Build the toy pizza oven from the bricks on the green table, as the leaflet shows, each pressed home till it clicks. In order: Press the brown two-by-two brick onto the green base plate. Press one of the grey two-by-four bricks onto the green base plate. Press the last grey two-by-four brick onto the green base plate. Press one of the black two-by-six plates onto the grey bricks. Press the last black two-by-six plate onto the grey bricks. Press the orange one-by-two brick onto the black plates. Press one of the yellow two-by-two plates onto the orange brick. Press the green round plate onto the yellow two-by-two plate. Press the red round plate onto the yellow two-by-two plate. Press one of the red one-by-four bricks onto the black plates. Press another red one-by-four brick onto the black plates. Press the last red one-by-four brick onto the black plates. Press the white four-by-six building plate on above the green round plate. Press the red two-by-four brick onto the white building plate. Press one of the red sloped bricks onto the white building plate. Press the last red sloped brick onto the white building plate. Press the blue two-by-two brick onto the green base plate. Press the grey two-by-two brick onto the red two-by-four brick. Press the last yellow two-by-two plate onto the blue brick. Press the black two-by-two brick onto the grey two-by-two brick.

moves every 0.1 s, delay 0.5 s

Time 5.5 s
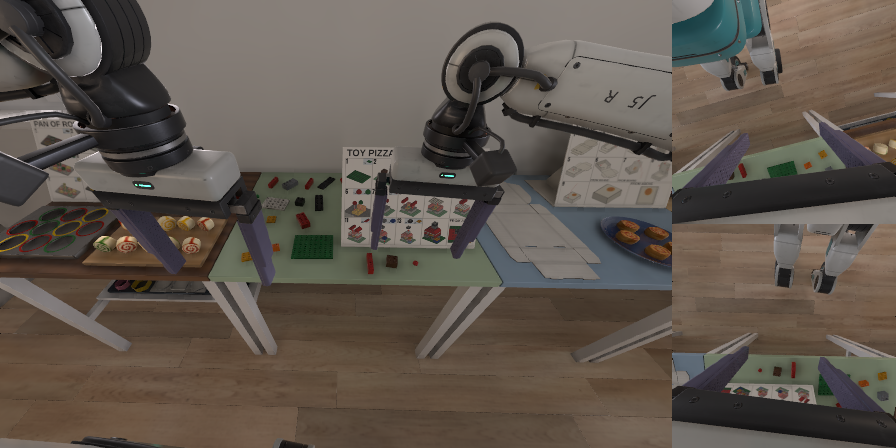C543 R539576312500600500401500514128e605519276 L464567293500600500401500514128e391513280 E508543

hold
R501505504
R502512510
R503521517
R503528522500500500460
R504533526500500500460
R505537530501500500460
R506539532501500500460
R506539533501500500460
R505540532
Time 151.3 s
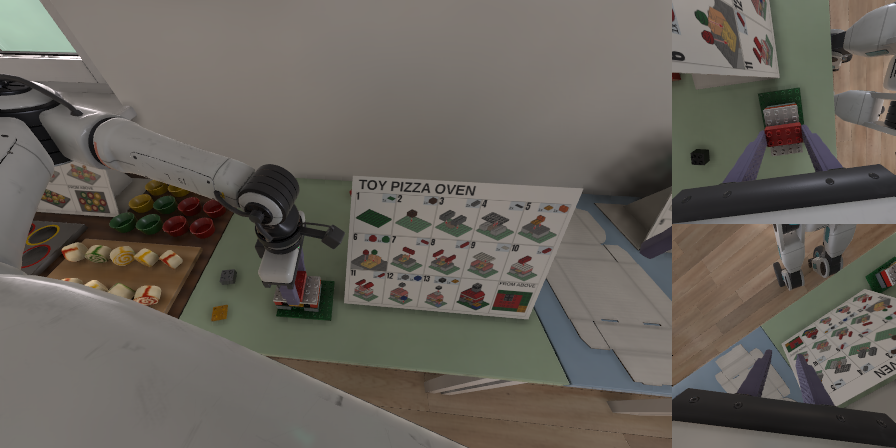C550 R604557279500600500432500574044e632508213 L484616300500600500493500400062e412532313 E520550

L500503501
L500504500
L500506500
L500509500
L500511500e501502501
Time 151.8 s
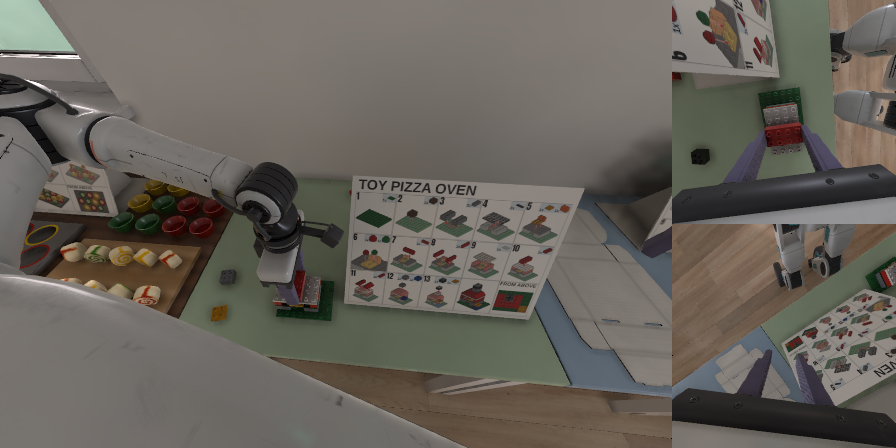C550 R604556279500600500432500574044e632508212 L483615299500600500493500400062e411531312 E520550

L500513500
hold
hold
hold
L500506500
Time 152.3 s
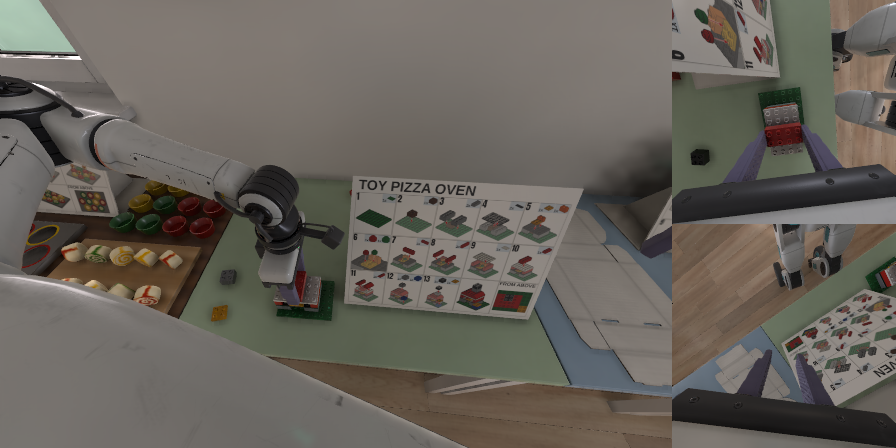C550 R604557279500600500432500574044e632508212 L483616300500600500493500400062e412532313 E520550

L500502499500500500514
L500501499
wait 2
L500500500
hold
L500498501
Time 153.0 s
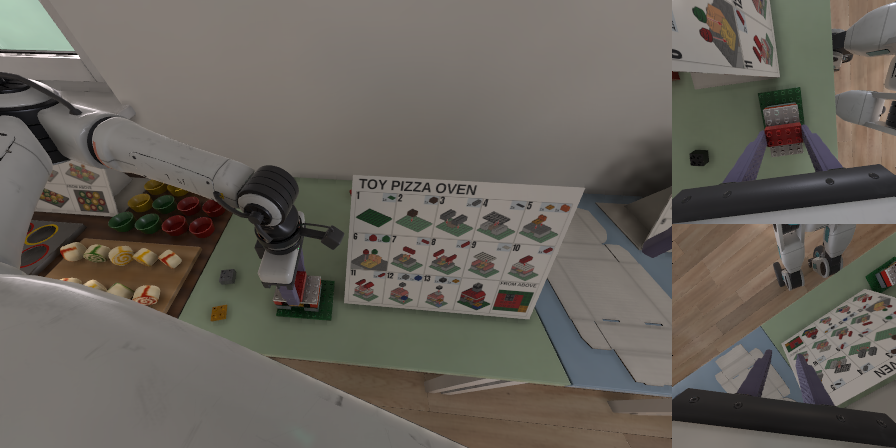C550 R604556279500600500432500574044e632507212 L483616300500600500493500400062e412531312 E520550

L499489501
L497479501
L486478503
L474483507
L473492507
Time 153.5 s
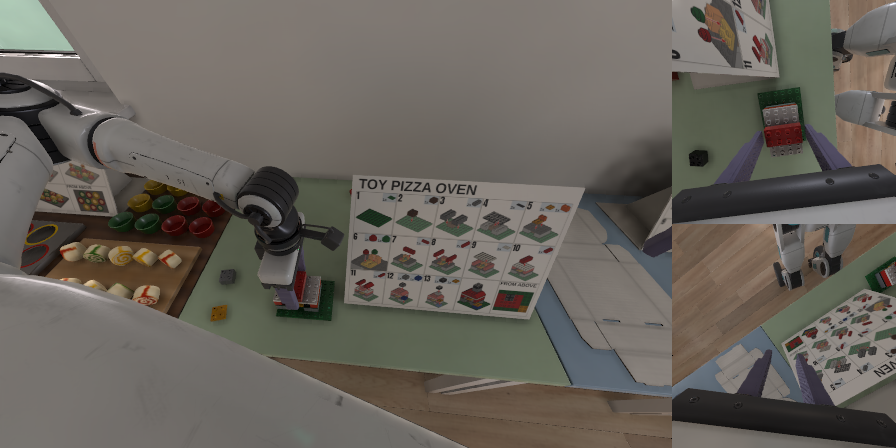C550 R604556279500600500432500574044e632507212 L483616299500600500493500400076e412531312 E520550

L478499506
L486502504
L493502502
L497501501
hold
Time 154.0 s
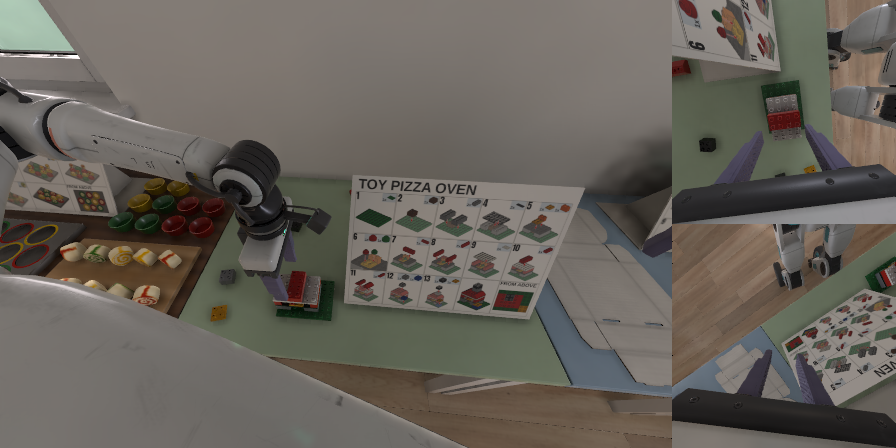C550 R604556279500600500432500574044e632507212 L479608301500600500493500400076e403528307 E520550

hold
hold
B500500502
B501500510
B501500522
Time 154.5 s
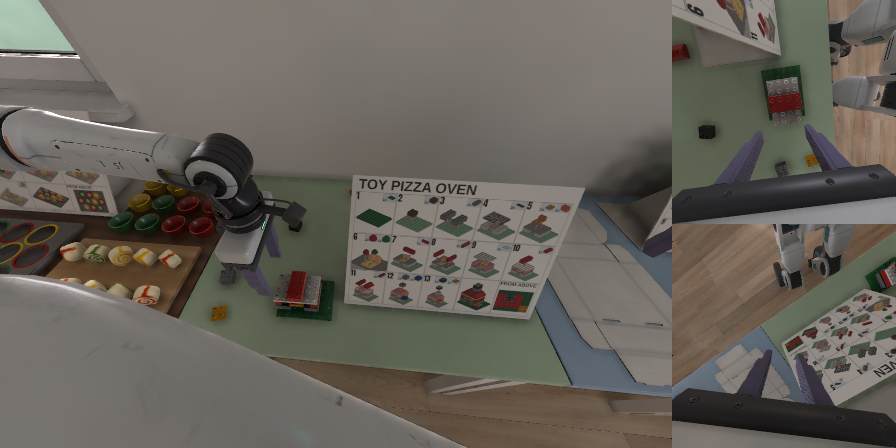C550 R604556279500600500432500574044e632507212 L470607303500600500493500400076e396529302 E520550

B502500534
R499500501 B503500544
L499500500 B503500553
B503500560
B504500567
B505501572
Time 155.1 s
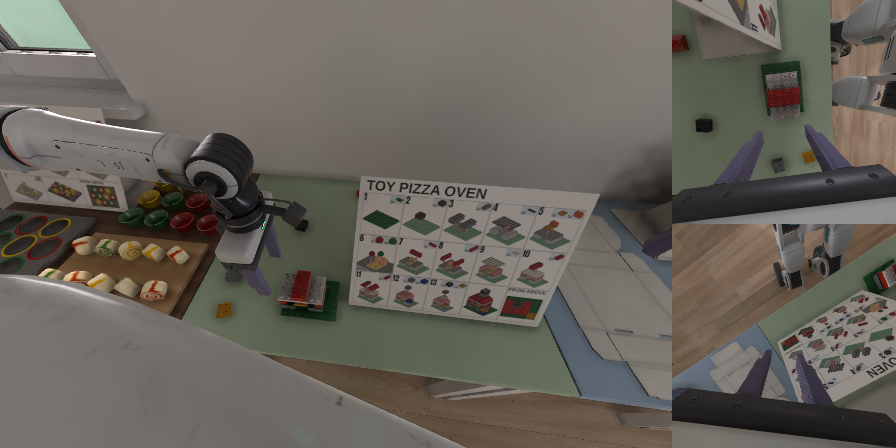C550 R604556279500600500432500573044e632507210 L470607303500600500493500400076e397529303 E520550

R500500501 L500501500 B505501575
B504500576
B504500576
L500499499500499500500 B504500574
L500500500 B504500570
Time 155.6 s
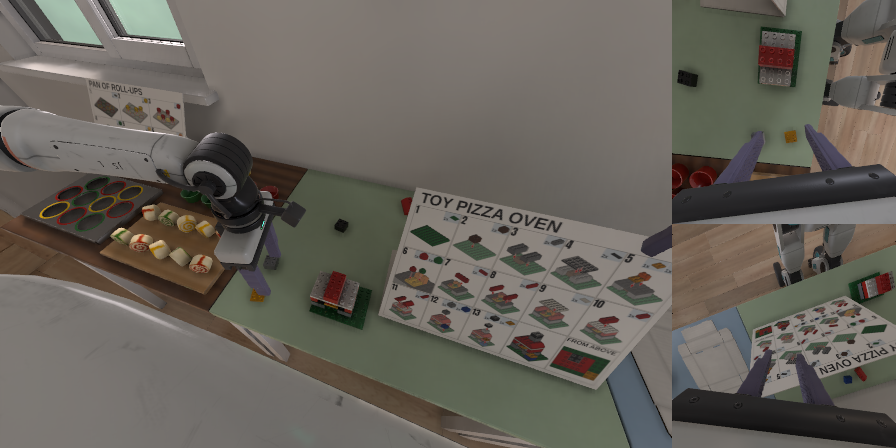C550 R604556280500600500432500573044e632507212 L470607303500600500493500400076e396529302 E520550

B504500564
B504500556
B503500548
B502501539
R500500499 B502501529
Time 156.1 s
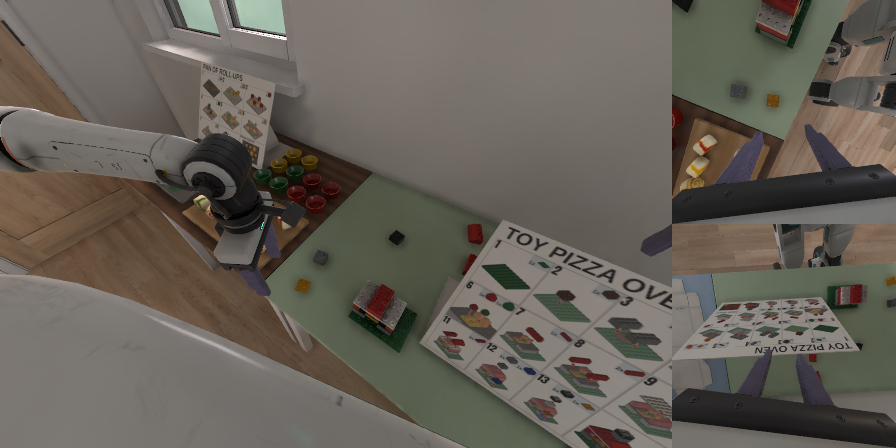C550 R604556280500600500432500573044e632507209 L470607303500600500494500400076e398529304 E520550

R500500499 B501500517
R501500499 L502500501500501500500
hold
hold
L499500500
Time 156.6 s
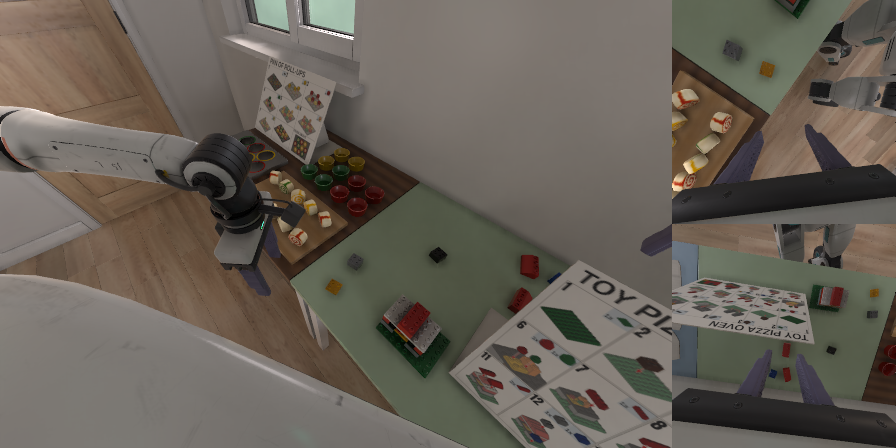C550 R604556280500600500432500574044e632507213 L470608303500600500494500400076e396529301 E520550

hold
hold
hold
E490500
E465500
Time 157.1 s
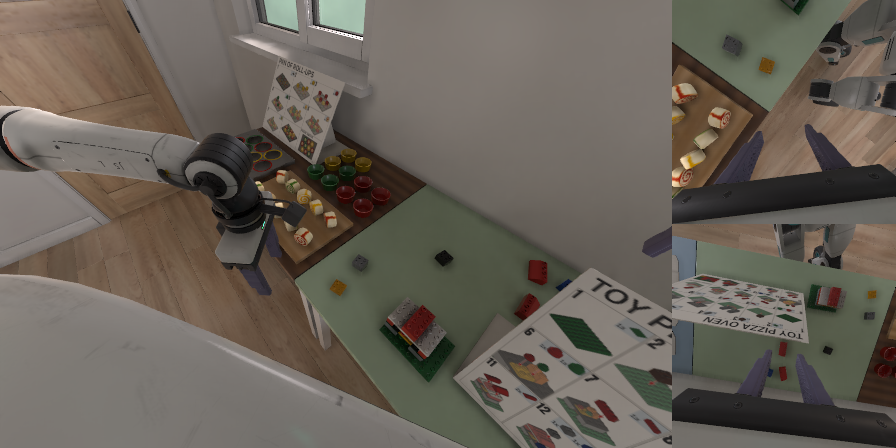C550 R604556279500600500432500574044e632507212 L471608303500600500493500400076e396529302 E520550

E432500
E403500
E387500
E389500
E408500
E442500
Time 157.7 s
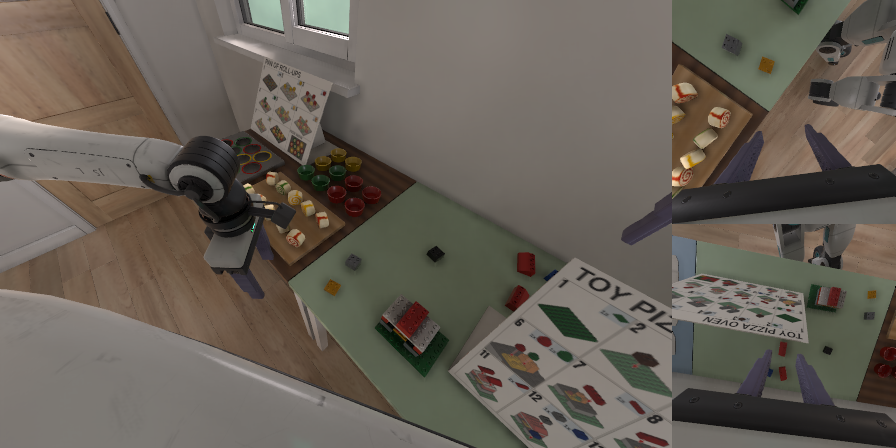C550 R599556287500600500426500568044e633507223 L464607300500600500501500400076e390529292 E515550

hold
hold
hold
hold
hold
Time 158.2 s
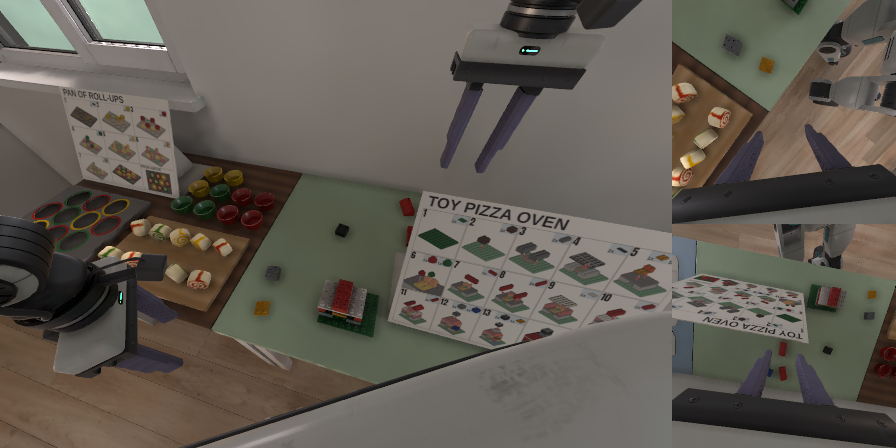C550 R554556328500600500402500519044e616507291 L432607268500600500553500415076e373529222 E484550

hold
R500507506500502500500 L492496498
R500515511500504500500 L483491497
R500521515500509500500 L475487496
R500524518500513500540 L470484494
R501527520500516500540 L464482494
R501530522500518500540 L461481493
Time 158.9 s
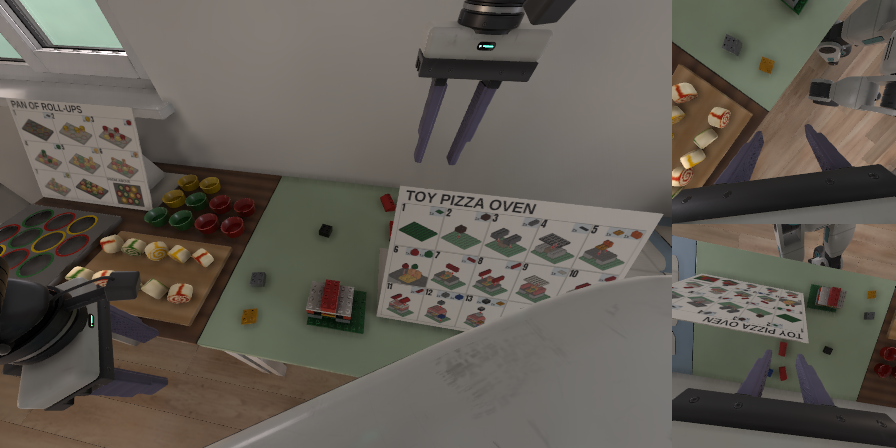C550 R547556330500600500401500513044e612507297 L430607263500600500559500419076e374529214 E480550

R500531523500519500540 L464481493
R500530523501519500535e493505507 L470484495
R501530523501519500500e493505507 L477488497
R500530523501519500500e492507508 L483492497
R500531523501519500500e491509509 L489495498
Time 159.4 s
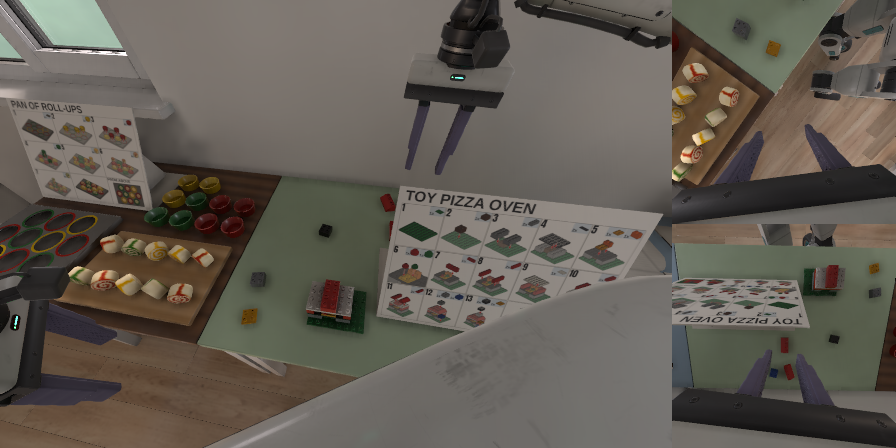C550 R547566338500600500404500528044e611511300 L417601261500600501558500419076e373530198 E480550

R500530524501519500500e489509510 L494497499
R501530524501519500500e488509510
R501530523501518500500e487510510 L499500500
R501530523501518501500e487512510
R500530523500519501500e485513510
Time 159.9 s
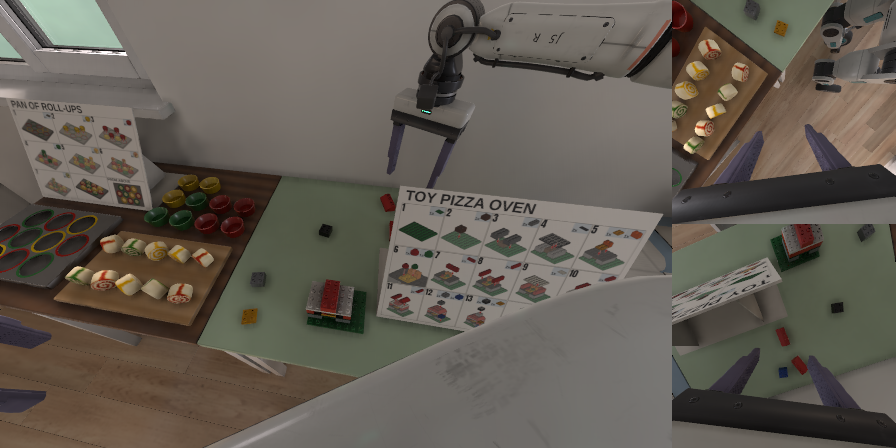C550 R547585352500600499423501564087e606515305 L400592258500600500558500419076e374532187 E480550

R500531523500519500500e481513511
R500530522501518500500
R500527520501516500500
R500524517501513500500
R500520514501508500500
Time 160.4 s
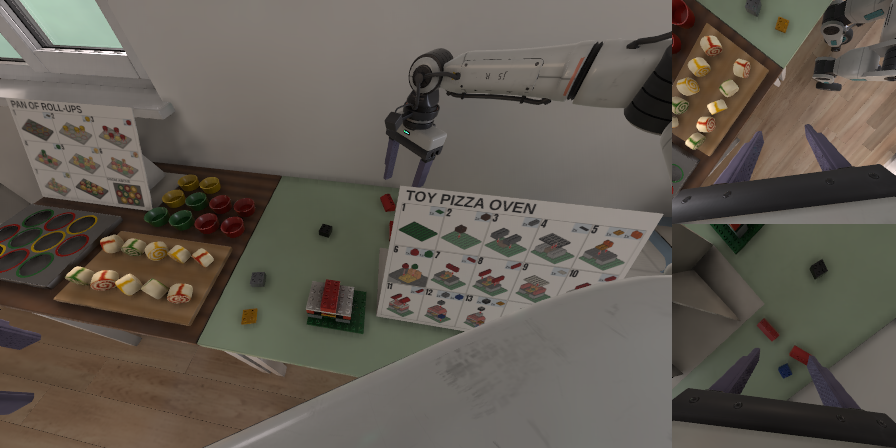C550 R548600364500600500448501585087e598521311 L398591257500600500558500419076e374532186 E480550

R500517511
R500512507
R500507503
R500503501
hold
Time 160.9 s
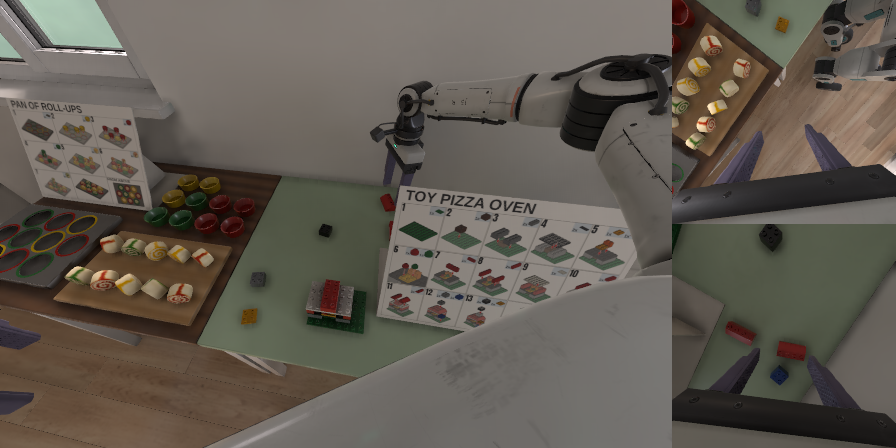C550 R548618376500600499482501598087e588529317 L398591257500600500558500419076e374532186 E480550

hold
hold
R499504500
R498509501
R499516501
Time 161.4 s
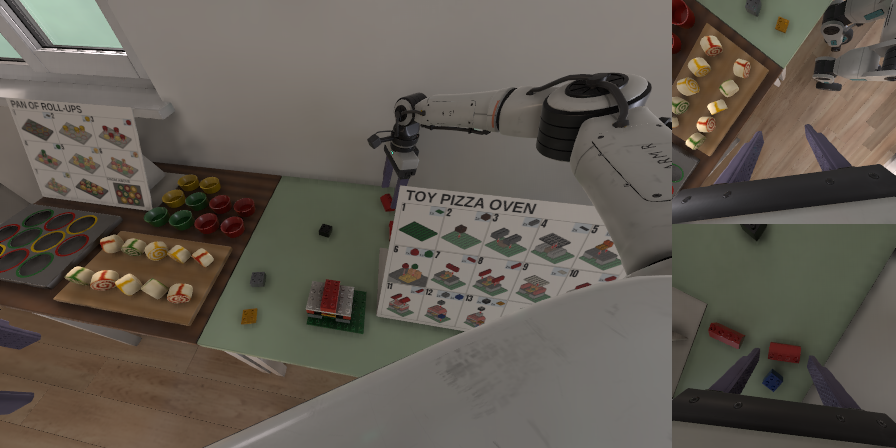C550 R548623380500600500484500599087e584533318 L398591257500600500558500419076e374532186 E480550

R500519500
R500514499
R499506500
hold
hold
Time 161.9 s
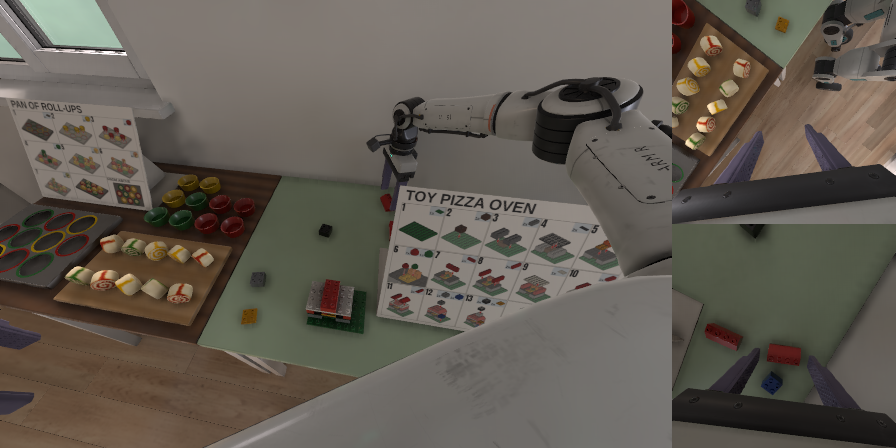C550 R547626380500600500484500599087e583534318 L398591257500600500558500419076e374532186 E480550

hold
R501499500500500500463
hold
R500500500
hold
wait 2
